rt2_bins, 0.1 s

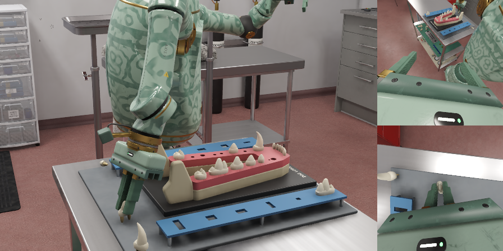R 18 -737 41, -26 -27 -93, -72 70 0, 14. L 433 133 342, -18 -82 -54, -96 26 -8, 110. Base. Camera 184 -1660 531, -4 95 -32, 100 4 1

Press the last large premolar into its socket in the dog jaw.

0 128 128 128 128 128 128 255 128 128 128 128 128 128 0 128 128 128
